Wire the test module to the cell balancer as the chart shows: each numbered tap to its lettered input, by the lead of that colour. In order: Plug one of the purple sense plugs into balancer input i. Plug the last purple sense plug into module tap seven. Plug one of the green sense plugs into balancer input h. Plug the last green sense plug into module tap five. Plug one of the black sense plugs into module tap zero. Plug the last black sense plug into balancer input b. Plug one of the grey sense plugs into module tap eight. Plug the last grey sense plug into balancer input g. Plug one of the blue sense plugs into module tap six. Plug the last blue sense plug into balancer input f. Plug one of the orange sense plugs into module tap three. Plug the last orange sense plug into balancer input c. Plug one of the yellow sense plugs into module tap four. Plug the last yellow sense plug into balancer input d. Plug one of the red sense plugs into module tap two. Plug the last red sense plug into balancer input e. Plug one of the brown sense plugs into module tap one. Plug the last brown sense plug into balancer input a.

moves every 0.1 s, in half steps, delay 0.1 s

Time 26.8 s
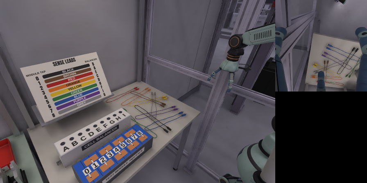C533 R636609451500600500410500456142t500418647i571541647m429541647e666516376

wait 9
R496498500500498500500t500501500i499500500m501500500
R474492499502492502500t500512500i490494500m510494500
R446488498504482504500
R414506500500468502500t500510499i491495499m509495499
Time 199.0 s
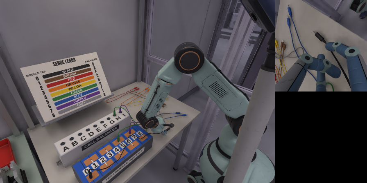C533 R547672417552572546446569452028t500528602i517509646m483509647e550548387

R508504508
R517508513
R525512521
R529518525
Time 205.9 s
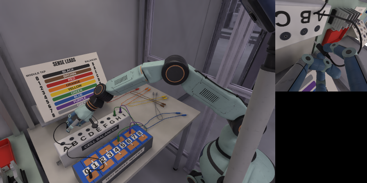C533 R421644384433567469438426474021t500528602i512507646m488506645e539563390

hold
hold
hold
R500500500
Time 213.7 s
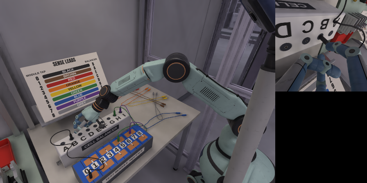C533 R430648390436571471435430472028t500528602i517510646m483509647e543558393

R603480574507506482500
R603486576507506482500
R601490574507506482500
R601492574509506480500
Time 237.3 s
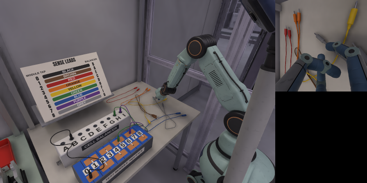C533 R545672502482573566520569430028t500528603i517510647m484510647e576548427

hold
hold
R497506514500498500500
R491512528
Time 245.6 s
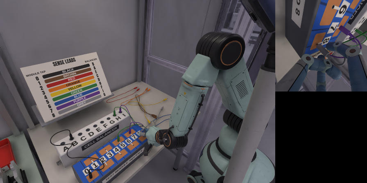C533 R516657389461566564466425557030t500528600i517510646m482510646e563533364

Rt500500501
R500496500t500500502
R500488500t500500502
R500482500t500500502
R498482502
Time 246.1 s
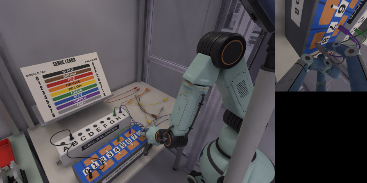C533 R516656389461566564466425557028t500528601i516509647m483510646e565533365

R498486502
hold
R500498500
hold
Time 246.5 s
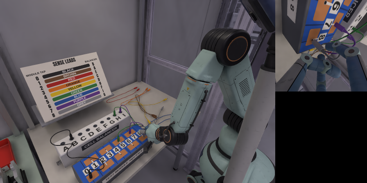C533 R515653389461566564466425557028t500528603i516509647m483510646e567531366

hold
Ri487493495m512493495
Ri485492492m515492492
Ri486492492m514492492
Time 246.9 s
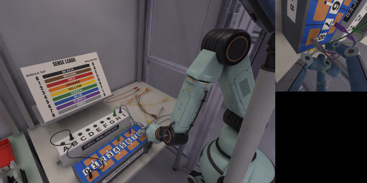C533 R515653389461566564466425557025t500528603i514508646m486508646e567531366

Ri486492491m514492491
Ri485494490m515494490
hold
Rt500500498i486496491m514497491
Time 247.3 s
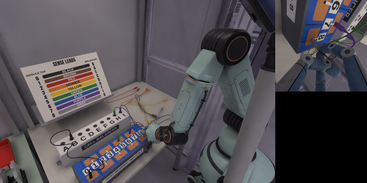C533 R515653389461566564466425557015t500528603i509502643m491502642e567531366

Rt500499497
hold
hold
R500508500
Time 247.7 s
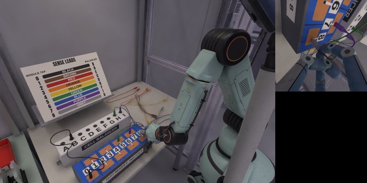C533 R515653389461566564466425557014t500528600i508502642m491502642e567531366

R500514502
R500520502
R500524502
R498520500
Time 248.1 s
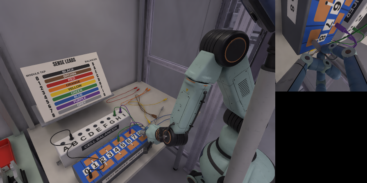C533 R515654389461566564466425557015t500527600i509504642m491504642e566532365

R500514500t500501502
R500502502t500500499
R498492504
R500494502
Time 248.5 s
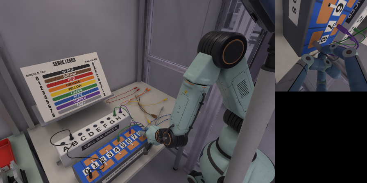C533 R515655389461566564466425557016t500528601i509505642m491506642e565532365

R500498500i486497492m514497492
Rt500500501i486498493
hold
Rt500501502i504503500m495503500
Rt500501502i507504499m493504499
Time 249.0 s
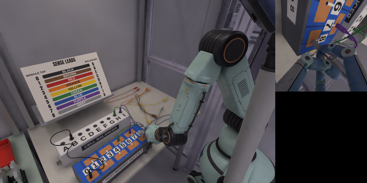C533 R515654390461566564466425557014t500527600i509502642m492503641e566532366

Rt500501502i507504499m493504499
Ri507504500m492505500
Rt500500498i506505504m494504504
Ri501503504m500502504
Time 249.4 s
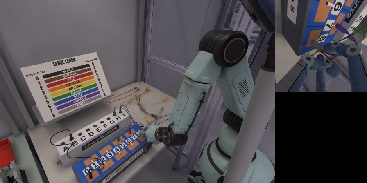C533 R515654389461566564466425557025t500528602i515506641m484507640e566532366

Rt500499498i498501503m503500502
Ri498501503m502500503
hold
Rt500500501
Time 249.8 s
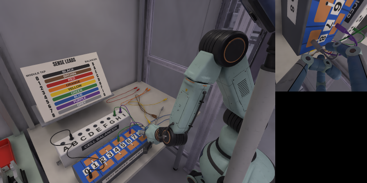C533 R515654389461566564466425557027t500528600i517509645m484509644e566532366

hold
Rt500501502
Rt500501502
R504498502
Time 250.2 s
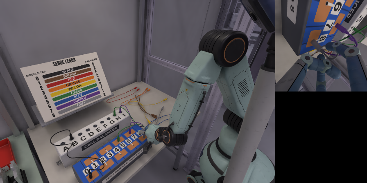C533 R515654389461566564466425557028t500528601i517510647m483509646e566532366

R520486509500498498500
R537478522504496492500
R544484548515488473500
R541496568522480457500
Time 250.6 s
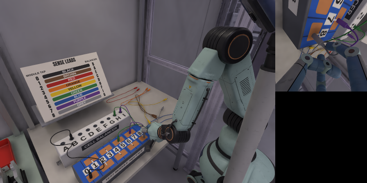C533 R519652392462567564463426555031t500529602i519509648m483509646e570529368

R535504573524476449500
R529508565522476449500
R525508559520476449500
R523508557518476449500
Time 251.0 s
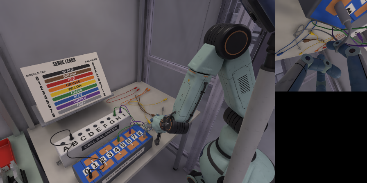C533 R527652406474567570430437535031t500529602i519510648m483509646e571528374

R520510553514474449500
R518510551512474449500
R516510549510474450500
R516512549508474450500
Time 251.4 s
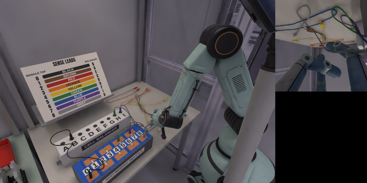C533 R532654418487567573407467513030t500529602i517510647m483509646e569530379

R516512549506474450500
R516512549506474450500
R516512547504474448500
R516514547500474448500
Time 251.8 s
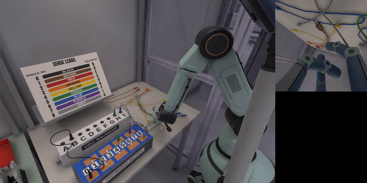C533 R536656429498567574400504493029t500529602i517510647m483509646e566533384

R514514549498474450500
R516514551498472448500
R516514553496472448500
R516518555494474448500
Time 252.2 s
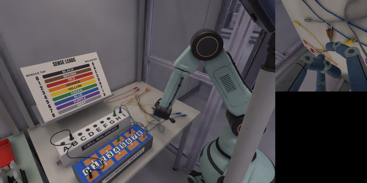C533 R540660440509566574413542474029t500529602i517510647m483509646e563536391

R519520557492474448500
R519522559490474448500
R521526565486474449500
R521534571484474449500
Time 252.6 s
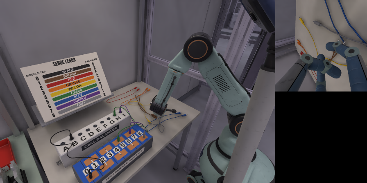C533 R545664453521566573442568455029t500529602i517510647m483509646e560541399

R519538565488482460500
R516538549493492474500
R509524526495496486500
R504508508
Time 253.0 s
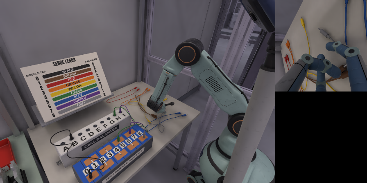C533 R549672466532565569471576442029t500529602i517510647m483509646e557550409

R500500500
hold
R502500498
R516498491502496502500
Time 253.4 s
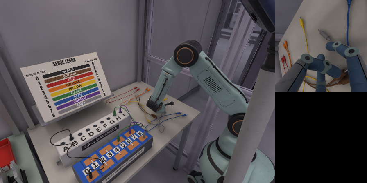C533 R550673467533565569473576441029t500529602i517510647m483509646e557551410

R527496485502490502500
R522496489
hold
hold
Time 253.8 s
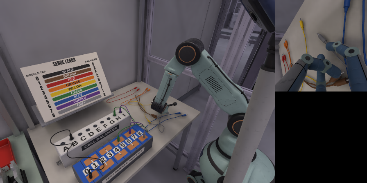C533 R554672465529564571475577441029t500529602i517510647m483509646e558549409

hold
R504504510
R509508520
R511512530
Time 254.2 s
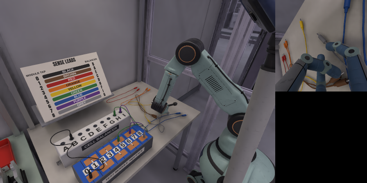C533 R554672466529564571475577441029t500529602i517510647m483509646e558549410

R511518532
R511526530500498498500
R509530524
R507528516
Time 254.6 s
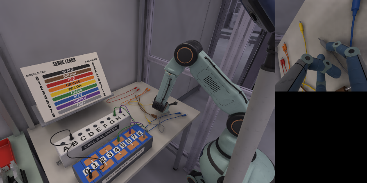C533 R557676472529564571476577441029t500529602i517510647m483509646e558553415

R504522508
R502514502
R500506500
Ri501504501m501503501
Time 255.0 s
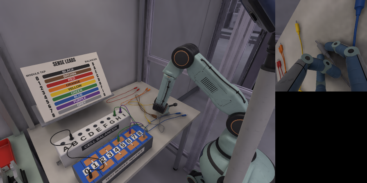C533 R558681474529564571476577441027t500529602i516507646m483508646e557557418

Ri501507501m501505502
Ri491500500m509500500
Ri484494492m516494492
Ri486494493
Ri490498494m511498493
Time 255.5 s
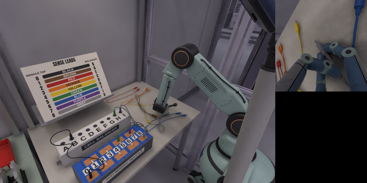C533 R558681474529564571476577440020t500529602i512505645m488505645e557557418

Ri491501496m510501496
Ri491502497m509502497
hold
hold
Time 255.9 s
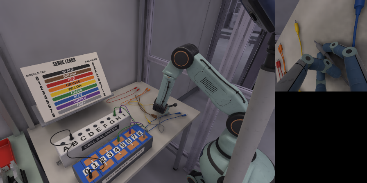C533 R558681475529564571476577441021t500529602i512505645m489506645e557557418

hold
hold
R498468500502500504500
R496432498506500508500
R492404490511504518500
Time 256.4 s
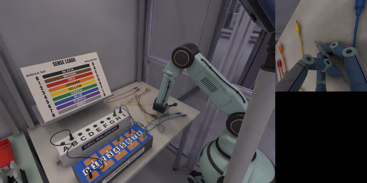C533 R557679475528564572475577441021t500529602i512506645m489506645e558555417

R481386485515510529500
R473386479518516539500
R465392474518522547500
R459402468516524553500
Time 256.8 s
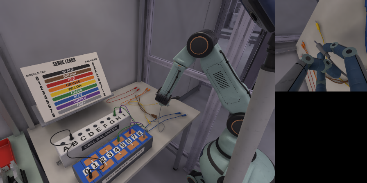C533 R553656472520561577456575452021t500529602i512506645m489506645e570538406

R454414466512524554500
R448422462510524554500
R446428460508524556500
R444438458506522556500
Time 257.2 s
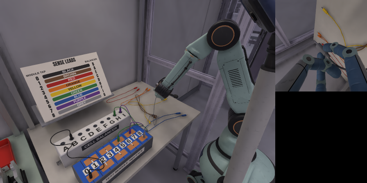C533 R543636464510559580421554470021t500529602i512506645m489506645e581527394

R440446457502522554500
R438452455498522554500
R434456453496524556500
R432462451494524554500
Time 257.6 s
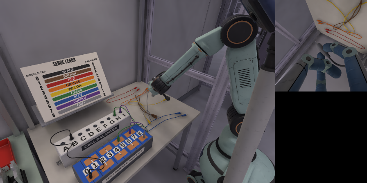C533 R530623454499558581402516487021t500529602i512506645m489506645e587523387

R428468451492524554500
R426474451490526554500
R424480449488528553500
R422488449486528551500
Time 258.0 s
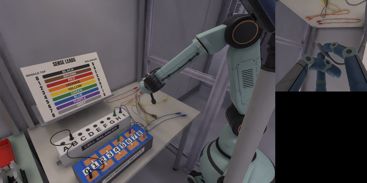C533 R514616444490560579403475507021t500529602i512506645m489506645e586523384

R418494450484530551500
R414502450482532549500
R410510450480534547500
R408524454480536547500
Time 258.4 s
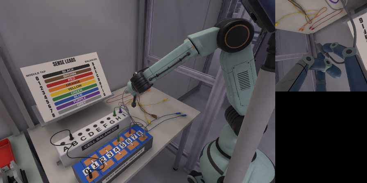C533 R496615432485564576424444532021t500529602i512506645m489506645e577526381

R404538456480538545500
R404556462480540543500
R407574470482542539500
R423592483483540531500
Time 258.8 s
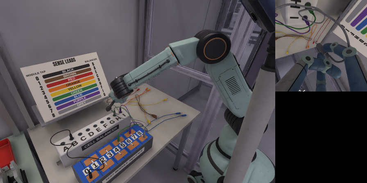C533 R475623423484569570460430560021t500529602i512506645m489506645e560536379

R442604493485538525500
R466594499491528514500
R486574503494516506500
R496542502
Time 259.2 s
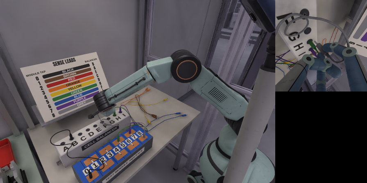C533 R462643420491574567491433573021t500529602i512506645m489506645e543554378

hold
hold
hold
R500504500502502502500
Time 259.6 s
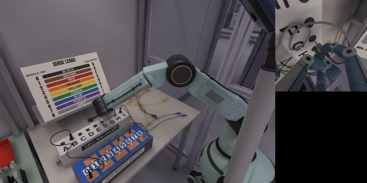C533 R461648420492575566494433574021t500529602i512506645m489506645e541557379

R500506498504504504500
R500508496
R502508498
R502510500
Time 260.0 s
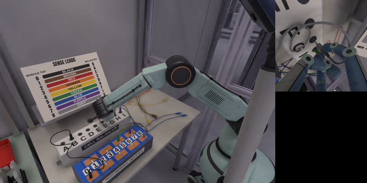C533 R461650420492573568497432573021t500529602i512506645m489506645e540558378

R500512500
R500514500
R500516500
R500514500
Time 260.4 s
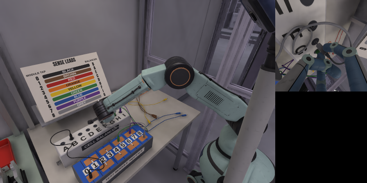C533 R461652420492573568497432573021t500529602i512506645m489507645e539559378

R500510500
hold
hold
Ri506503500m494503500
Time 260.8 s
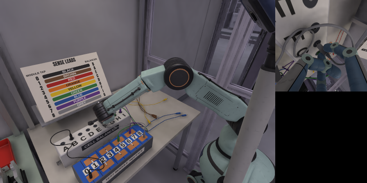C533 R461654420492573568497432573022t500529602i512507645m489507645e539560378

Ri507504499m493504499
Rt500499498i507504499m493504499
Ri505503500m495503500
R500500500t500499498i500500501m499500501
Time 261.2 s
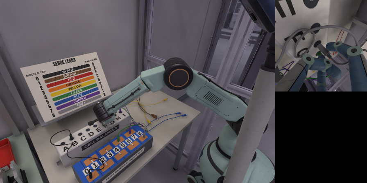C533 R461654420492573568496432573031t500528601i518510644m483511644e539560378

Ri498499502m501499502
Rm502498502
Rt500500501i498499501
hold
Rt500501502
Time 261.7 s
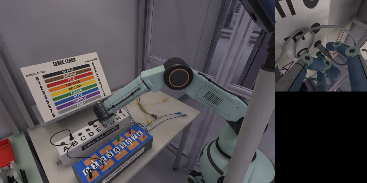C533 R461654420492573568497432573029t500528601i517510647m483510646e539560378

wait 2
R500492502
R500486504
R500482504
R500484502
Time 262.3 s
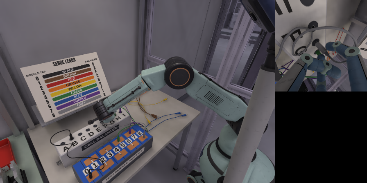C533 R461652421492573568497432573029t500529602i517510647m483510646e539559378

R498490502
hold
hold
hold
hold
